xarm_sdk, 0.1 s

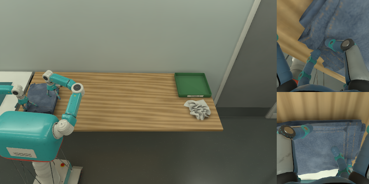R 461 -34 175, 0 -1 -100, -76 65 0, 50, tips 0 -32 123, 96 0 109, 0 32 123, -96 0 108. L 347 182 100, 0 -8 -100, 99 11 0, 16, tips 0 15 123, 96 0 108, 0 -15 124, -93 0 111. Base. Camera -882 -815 1643, 70 2 -71, 7 -100 4
right.set_servo_cartesian([460.7, -33.9, 175.3, -179.9, -0.5, -130.5])
right.set_gripper_position(338)
right.move_thumb(0.0, -31.8, 123.3)
right.move_index(95.9, 0.0, 108.7)
right.move_middle(0.0, 31.7, 123.5)
right.move_ring(-96.5, 0.0, 108.3)
left.set_servo_cartesian([346.8, 181.7, 99.7, -179.8, 4.5, 96.5])
left.set_gripper_position(110)
left.move_thumb(0.0, 14.7, 123.4)
left.move_index(96.2, 0.0, 108.3)
left.move_middle(0.0, -15.0, 123.5)
left.move_ring(-93.4, 0.0, 111.0)
base.move(0.0, 0.0, 0.0)

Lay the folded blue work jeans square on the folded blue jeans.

right.move_thumb(0.0, -32.1, 123.3)
right.move_index(96.2, 0.0, 108.4)
right.move_middle(0.0, 31.2, 123.4)
right.move_ring(-96.0, 0.0, 108.9)
left.set_servo_cartesian([346.8, 183.7, 89.3, -179.8, 4.5, 96.5])
left.set_gripper_position(109)
left.move_index(96.3, 0.0, 108.2)
left.move_middle(0.0, -15.4, 123.5)
left.move_ring(-96.5, 0.0, 107.9)
